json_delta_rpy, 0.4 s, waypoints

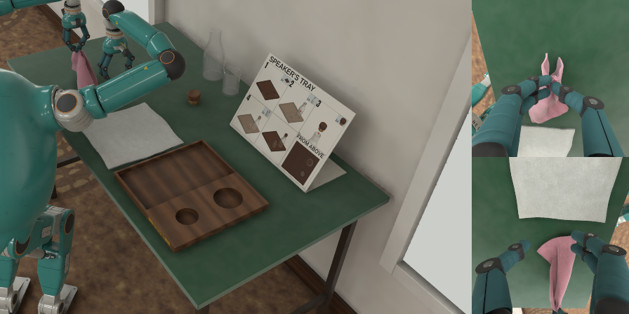R 390 -277 159, -1 0 -100, -75 66 0, 64, tips 0 -41 146, 12 40 147, -12 41 147. L 564 -65 134, 0 0 -100, 71 -70 0, 0, tips 0 9 143, 12 -6 145, -12 -7 145. Base. Camera -1217 -821 1208, 77 4 -64, 13 -99 9

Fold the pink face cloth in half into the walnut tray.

{"right": {"position": {"x": 9.4, "y": 22.5, "z": -11.3}, "rotation": {"roll": 0.3, "pitch": -0.1, "yaw": -2.7}, "thumb": {"thumb_x": 0.0, "thumb_y": -0.5, "thumb_z": 0.3}, "index": {"index_x": 0.0, "index_y": -0.4, "index_z": 0.0}, "middle": {"middle_x": 0.0, "middle_y": -0.4, "middle_z": 0.0}}, "left": {"position": {"x": 25.6, "y": 26.6, "z": -41.2}, "rotation": {"roll": 0.0, "pitch": -0.1, "yaw": -0.3}, "thumb": {"thumb_x": 0.0, "thumb_y": -18.4, "thumb_z": -10.2}, "index": {"index_x": 0.0, "index_y": 15.7, "index_z": -7.8}, "middle": {"middle_x": 0.0, "middle_y": 13.8, "middle_z": -6.6}}, "base": {"forward": -0.1, "left": -0.1, "turn_left": 0.0}}
